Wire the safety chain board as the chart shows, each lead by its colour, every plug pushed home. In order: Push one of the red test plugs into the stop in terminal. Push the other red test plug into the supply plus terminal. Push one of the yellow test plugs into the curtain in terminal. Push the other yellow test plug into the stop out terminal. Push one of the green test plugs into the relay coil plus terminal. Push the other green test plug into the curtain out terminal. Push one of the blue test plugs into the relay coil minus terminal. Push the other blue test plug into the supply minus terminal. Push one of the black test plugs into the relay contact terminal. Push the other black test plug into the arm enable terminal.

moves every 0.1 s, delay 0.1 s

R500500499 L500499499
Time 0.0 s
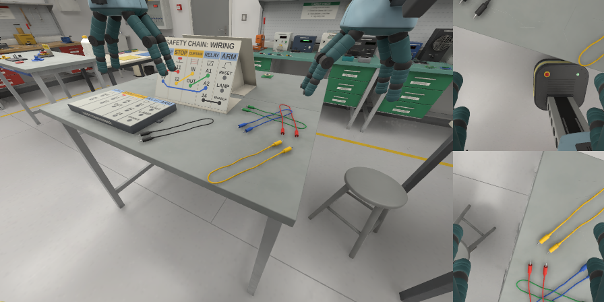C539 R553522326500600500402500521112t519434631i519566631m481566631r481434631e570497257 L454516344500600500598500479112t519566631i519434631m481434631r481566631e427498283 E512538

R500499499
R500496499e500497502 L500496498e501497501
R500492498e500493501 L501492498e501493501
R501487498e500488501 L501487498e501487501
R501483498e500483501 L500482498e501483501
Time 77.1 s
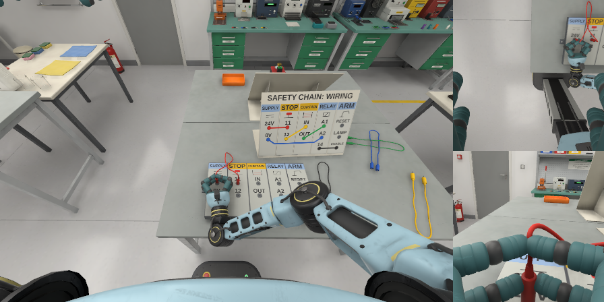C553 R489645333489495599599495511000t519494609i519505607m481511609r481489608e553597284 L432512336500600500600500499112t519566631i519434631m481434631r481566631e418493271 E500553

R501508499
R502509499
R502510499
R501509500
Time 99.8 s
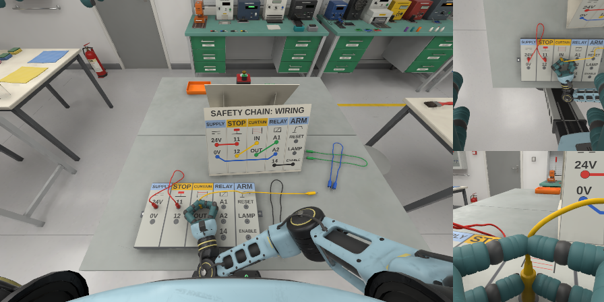C553 R474648309474500597597499526000t519494609i519506608m481510608r481489608e550607272 L432512337500600500600500499112t519566631i519434631m481434631r481566631e417494272 E500553

R501504500t500508493i500489491m500488491r500512491
R501502500t500497498i500501498m500498497r500502497
R501500500t500487501i500515502m500511502r500489502
R501499499t500483502i500519503m500516503r500485503
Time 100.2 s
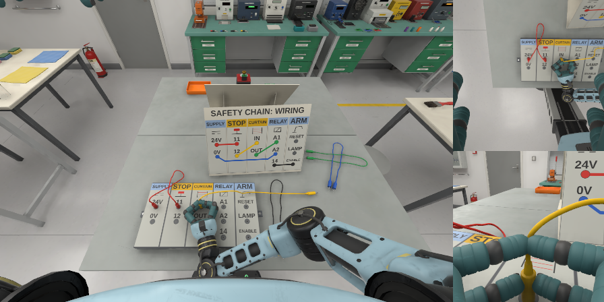C553 R474648309474500597597498526000t519494609i519506607m481511608r481489608e550607272 L432512337500600500600500499112t519566631i519434631m481434631r481566631e417493272 E500553

R502496498t500482503i500520504m500517504r500484504e499498503
R502495495t500489501i500512502m500511502r500490502
R504494491m500504501r500496501
R504492487i500502500
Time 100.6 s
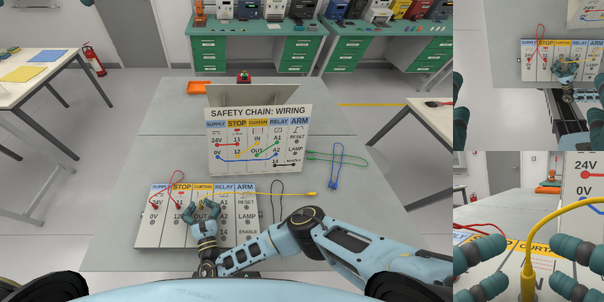C553 R475647308474500597597498526034t519475611i519525611m481526611r481474611e551606272 L432512336500600500600500499112t519566631i519434631m481434631r481566631e418493270 E500553

R505484483
R508475483500499500500
R519472489496494499500
R532475496491488497500
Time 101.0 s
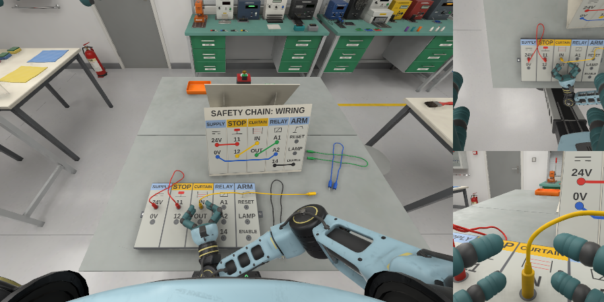C553 R476643303474500597597498526036t519474610i519526611m481527611r481473611e553606273 L432512336501600500600499499112t519566631i519434631m481434631r481566631e418493271 E500553

R547486504486479494500
R558497507482475492500e585444535
R570505509479484491500
R576509509476499489500
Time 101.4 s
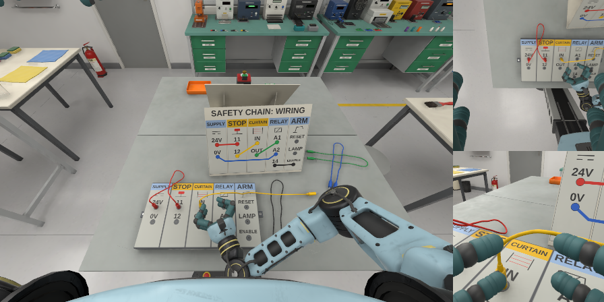C553 R488638303456515589589497545036t519474610i519526611m481527611r481473611e574596283 L432512336501600500600499499112t519566631i519434631m481434631r481566631e418493271 E500553

R576510508475514489500
R571509508476525490500
R563507508477532492500
R555506508478536494500
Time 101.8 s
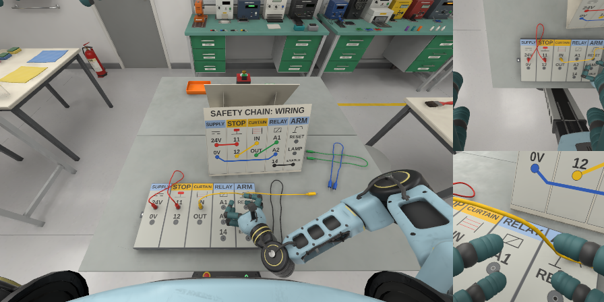C553 R512642306465543583592499539036t519474610i519526611m481527611r481473611e594582283 L432512336500600500600500499112t519566631i519434631m481434631r481566631e417493270 E500553

R548505507480539497500
R542504506481540499500
R538503505483541500500
R534502505484541502500
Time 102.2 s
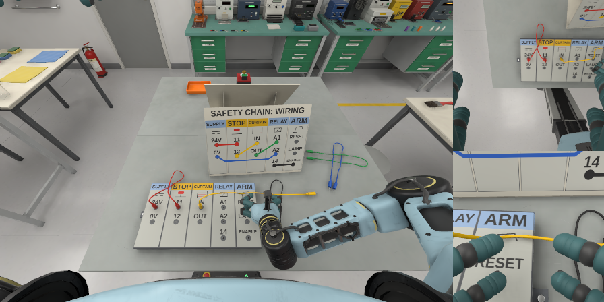C553 R529644309500563578600500499036t519474610i519526611m481527611r481473611e599582279 L432512336500600500600500499112t519566631i519434631m481434631r481566631e417493271 E500553

R532501505485541504500
R529501506486541505500
R528500506487542507500
R526500506489542508500
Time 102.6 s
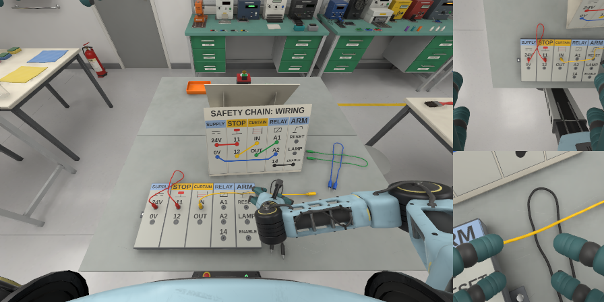C553 R541645310529576559590500456036t519474610i519526611m481527611r481473611e599584278 L432512336500600500600500499112t519566631i519434631m481434631r481566631e417493271 E500553

R525499506490542509500
R524499506492542509500
R523499505493541510500
R522499505495541510500
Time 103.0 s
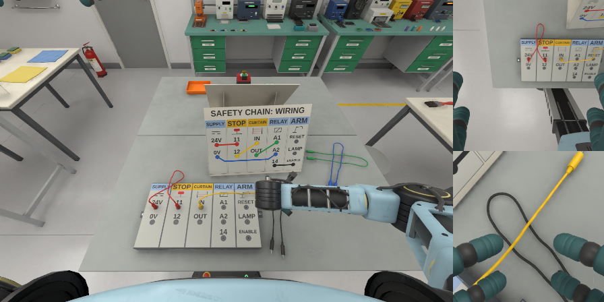C553 R549645312542585532560500420036t519474610i519526611m481527611r481473611e599585277 L432512336500600500600500499112t519566631i519434631m481434631r481566631e417493270 E500553

R521499505496541511500
R521499505497541511500
R520498505499541511500
R519498505500541511500
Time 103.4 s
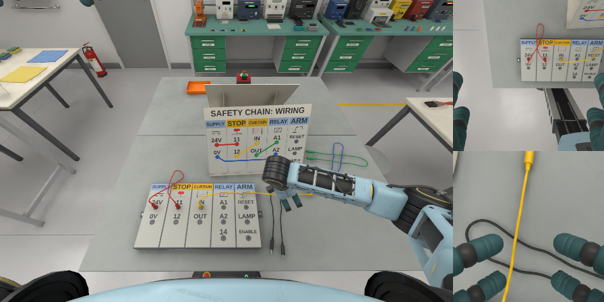C553 R556645313540591507517500401036t519474610i519526611m481527611r481473611e602585274 L432512336500600500600500499112t519566631i519434631m481434631r481566631e417493270 E500553

R519498504502542511500
R519498504503542510500
R518498504504542509500
R517498504504541509500
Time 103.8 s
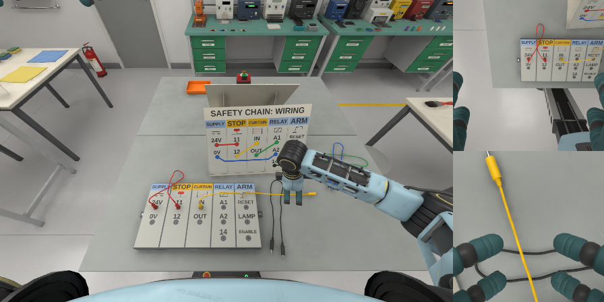C553 R562645314528596492470501405036t519474610i519526611m481527611r481473611e605584270 L432512336500600500600500499112t519566631i519434631m481434631r481566631e417493270 E500553

R517498504505541508500
R517498503506542507500
R516498503507542506500
R515498503507542505500e514491484
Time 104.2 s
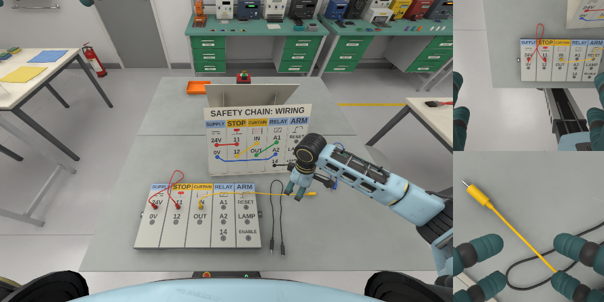C553 R567645316514598487430500429036t519474610i519526611m481527611r481473611e610582265 L432512336500600500600500499112t519566631i519434631m481434631r481566631e417493270 E500553

R514498503508542504500
R514497502508542503500
R513497502507542502500
R513498502506542502500
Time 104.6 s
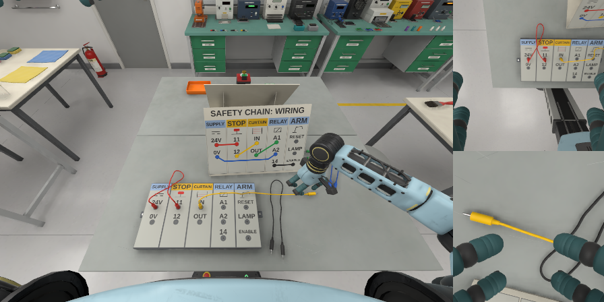C553 R572644317504600491405501469036t519474610i519526611m481527611r481473611e614580260 L432512336500600500600500499112t519566631i519434631m481434631r481566631e417493270 E500553

R512498503504542501500
R512498503503542500500
R511498503502543499500
R511498503502543499500
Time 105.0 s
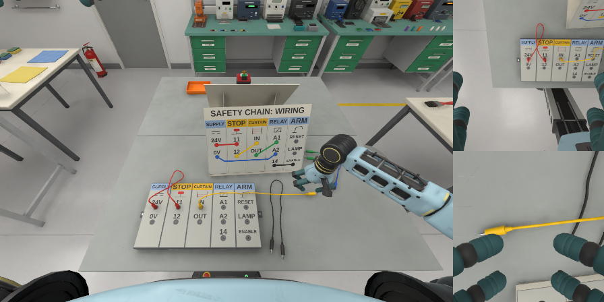C553 R576644318499600496401500517036t519474610i519526611m481527611r481473611e616578256 L432512336500600500600500499112t519566631i519434631m481434631r481566631e417493271 E500553

R511498503502543499500
R510498503502543499500
R510499503502543499500
R509500503501543499500
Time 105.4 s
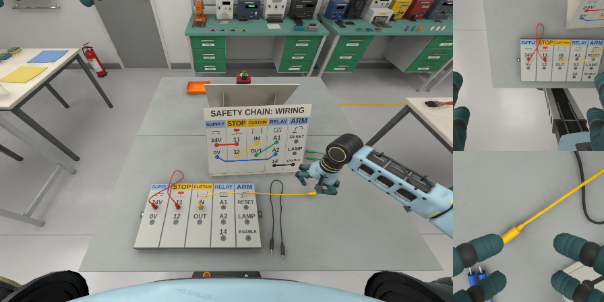C553 R580643320499600499421500561036t519474610i519526611m481527611r481473611e617577254 L432512336500600500600500499112t519566631i519434631m481434631r481566631e417493270 E500553

R509501503501543499500
R507502503500542500500
R506504503500538500500
R505506502500534500500
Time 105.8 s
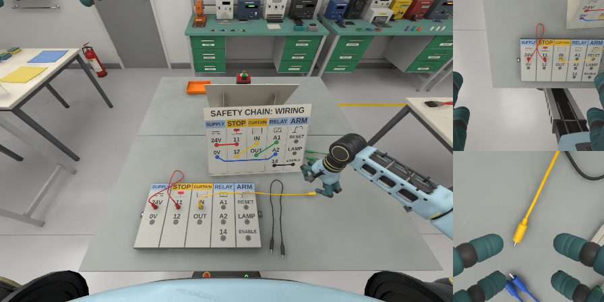C553 R583644321500600500459500591036t519474610i519526611m481527611r481473611e617578253 L432512336500600500600500499112t519566631i519434631m481434631r481566631e417493270 E500553

R503508501500525500500
R502509500501517500500
R501507499501509500500
hold
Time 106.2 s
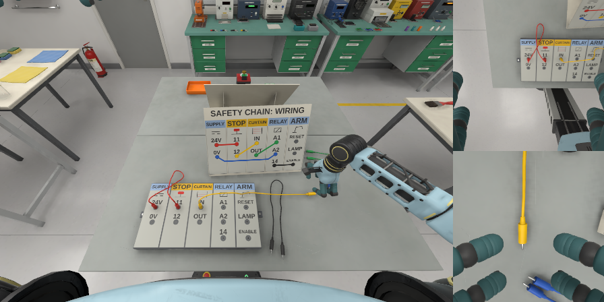C553 R584646322499600500490500599036t519474610i519526611m481527611r481473611e616580253 L432512336500600500600500499112t519566631i519434631m481434631r481566631e417493270 E500553

hold
R499499499
R499499499
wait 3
R498499499
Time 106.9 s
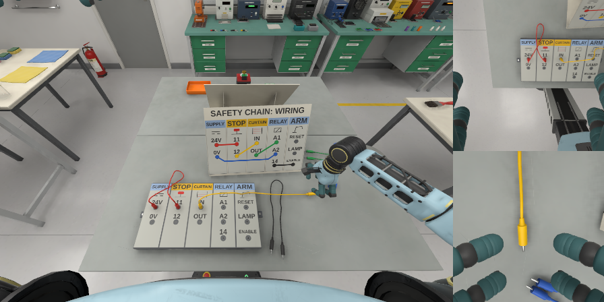C553 R584647322499600500493500600036t519474610i519526611m481527611r481473611e616581252 L432512336500600500600500499112t519566631i519434631m481434631r481566631e417493270 E500553

hold
hold
hold
hold
R499507498t500504499i500497499m500492498r500508498
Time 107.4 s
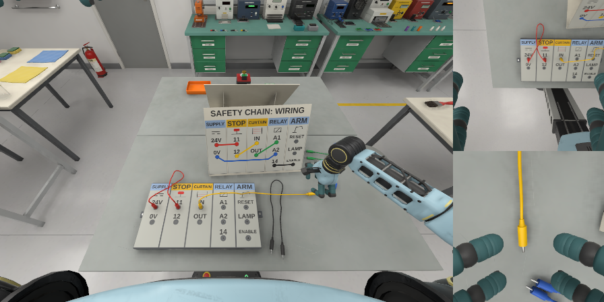C553 R584647322499600500493500600036t519474610i519526611m481527611r481473611e616581253 L432512336500600500600500499112t519566631i519434631m481434631r481566631e417493270 E500553

R498515497
R496525495500500499500i500497499m500495498
R494531494t500505499i500497499m500496499
R494535493500499499500i500495499
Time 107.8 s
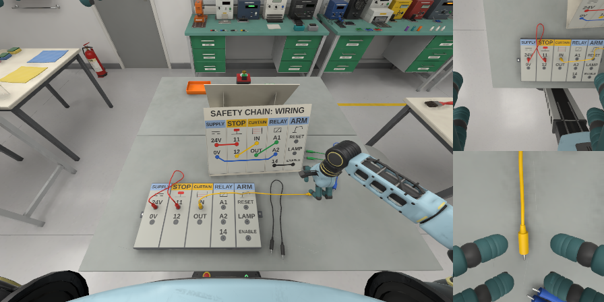C553 R583653321500600500493500600030t519478610i519524610m481520609r481480610e615582253 L432512336500600500600500499112t519566631i519434631m481434631r481566631e417493270 E500553

R494536494t500503499i500495498m500496498r500504498
R496532495t500501500i500496500m500499500r500501500
R497527496i500498500
R499518498
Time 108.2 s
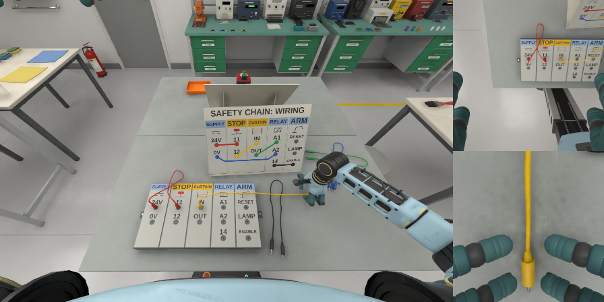C553 R582664320500600499492501600022t519481609i519519609m481518608r481483609e612587252 L432512336500600500600500499112t519566631i519434631m481434631r481566631e417493270 E500553

R499512498
R500506499
hold
Rr500499500
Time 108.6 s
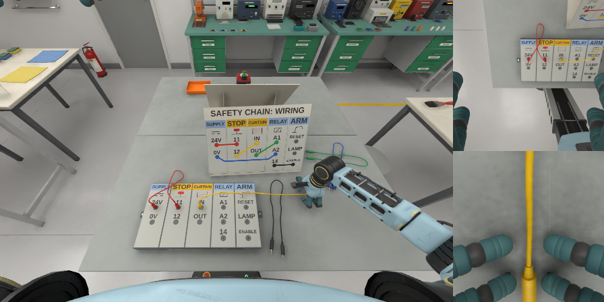C553 R582668319500600500492500600021t519481609i519519609m481518609r481482609e611589253 L432512336500600500600500499112t519566631i519434631m481434631r481566631e417493271 E500553

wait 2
Rt500505500i500495500m500495500r500505500
R499501499
R499502499m500495500
Rt500505500i500495500m500495500r500505500
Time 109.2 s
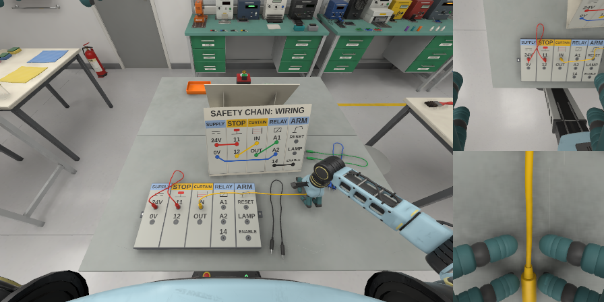C553 R582668320500600500492500600013t519485609i519515609m481514609r481485609e611589253 L432512336500600500600500499112t519566631i519434631m481434631r481566631e417493271 E500553

Rt500504501i500496501m500495501r500505501
Rt500504501i500496501m500501501r500499501
Rt500505500i500495500m500501500
R500502499t500505500i500495500
